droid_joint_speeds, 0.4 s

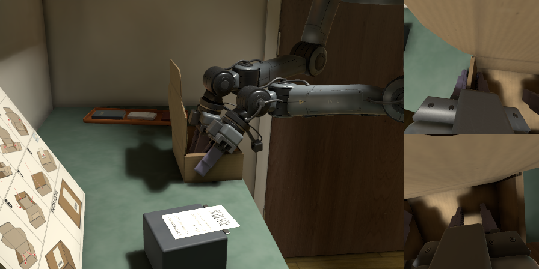R joints 9 -2 -34 81 18 -75 13, 488 -38 818, 27 2 -96, 6 -100 0, 40. L joints 2 4 -42 87 52 -49 -9, 499 116 838, 64 19 -75, 6 -98 -19, 23. Torso joints 539. Base. Camera 624 1017 1242, -13 -93 -33, -99 13 2

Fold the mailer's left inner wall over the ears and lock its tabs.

[0.03, 0.01, -0.02, 0.04, 0.02, -0.04, 0.00, 0.58, 0.00, 0.01, 0.00, 0.03, -0.02, 0.00, -0.01, 0.81, 0.001, 0.000, 0.000, 0.000]
